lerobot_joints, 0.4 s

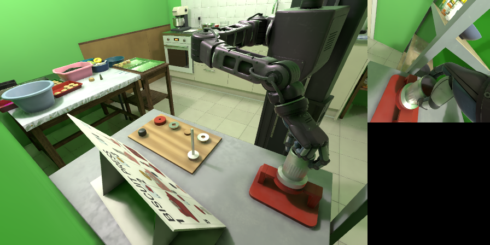R joints 90 4 -96 95 81 -48 14, 403 206 1001, 0 0 -100, 14 99 0, 46, tips 13 10 104, 20 69 105, 6 69 105, -9 34 54, -18 33 48. Torso joints 699. Base. Camera 789 268 1327, -47 -66 -58, -78 62 -7
{"j1.pos": 89.8, "j2.pos": 3.6, "j3.pos": -96.0, "j4.pos": 95.4, "j5.pos": 81.1, "j6.pos": -47.6, "j7.pos": 13.7, "grip.pos": 57, "thumb_x.pos": 12.6, "thumb_y.pos": 10.3, "thumb_z.pos": 104.4, "index_x.pos": 19.6, "index_y.pos": 68.9, "index_z.pos": 105.1, "middle_x.pos": 5.6, "middle_y.pos": 68.6, "middle_z.pos": 105.1, "ring_x.pos": -8.6, "ring_y.pos": 34.1, "ring_z.pos": 53.8, "little_x.pos": -17.9, "little_y.pos": 32.7, "little_z.pos": 48.3, "t1.pos": 698.9, "forward.pos": 0.0, "left.pos": 0.0, "turn_left.pos": 0.0}

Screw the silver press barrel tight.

{"j1.pos": 90.8, "j2.pos": 3.3, "j3.pos": -97.1, "j4.pos": 99.0, "j5.pos": 70.9, "j6.pos": -49.7, "j7.pos": 32.1, "grip.pos": 38, "thumb_x.pos": 13.6, "thumb_y.pos": 26.2, "thumb_z.pos": 102.4, "index_x.pos": 19.7, "index_y.pos": 60.0, "index_z.pos": 104.2, "middle_x.pos": 5.6, "middle_y.pos": 59.7, "middle_z.pos": 103.2, "ring_x.pos": -8.6, "ring_y.pos": 34.0, "ring_z.pos": 50.3, "little_x.pos": -17.4, "little_y.pos": 32.7, "little_z.pos": 45.6, "t1.pos": 698.9, "forward.pos": 0.0, "left.pos": -0.1, "turn_left.pos": 0.0}
